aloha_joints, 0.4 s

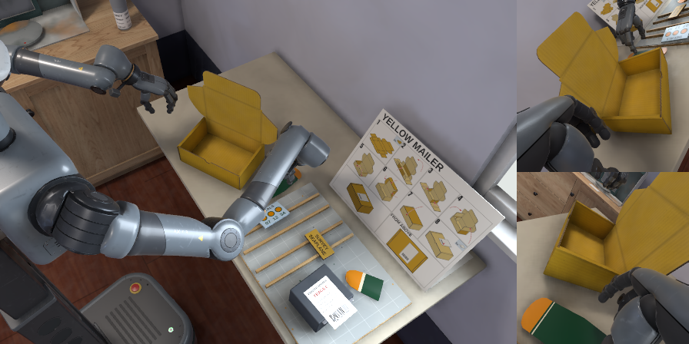R joints 39 31 -21 67 75 -81 -66, 635 -205 917, 0 0 -100, 15 99 0, 47, tips 17 3 123, 27 89 124, 6 44 75, -13 40 67. L joints 20 77 -40 132 50 -49 28, 493 188 1004, 1 0 -100, -82 57 -1, 36, tips 16 -20 123, 26 -73 124, 6 -73 124, -15 -73 121. Torso joints 757. Base. Camera 21 -731 2019, 41 42 -81, 71 -70 0
[0.346, 1.341, -0.701, 2.310, 0.877, -0.850, 0.493, 0.38, 0.016, -0.020, 0.123, 0.026, -0.073, 0.124, 0.006, -0.073, 0.124, -0.015, -0.073, 0.121, 0.686, 0.544, -0.369, 1.168, 1.304, -1.408, -1.155, 0.49, 0.017, 0.003, 0.123, 0.027, 0.089, 0.124, 0.006, 0.044, 0.075, -0.013, 0.040, 0.067, 0.757, 0.000, 0.000, 0.000]

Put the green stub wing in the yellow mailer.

[0.346, 1.340, -0.701, 2.309, 0.877, -0.850, 0.493, 0.38, 0.016, -0.020, 0.123, 0.026, -0.073, 0.124, 0.006, -0.073, 0.124, -0.015, -0.073, 0.121, 0.653, 0.498, -0.391, 1.098, 1.256, -1.297, -1.165, 0.49, 0.016, 0.003, 0.123, 0.027, 0.089, 0.124, 0.006, 0.044, 0.075, -0.013, 0.040, 0.068, 0.757, 0.000, 0.000, 0.000]
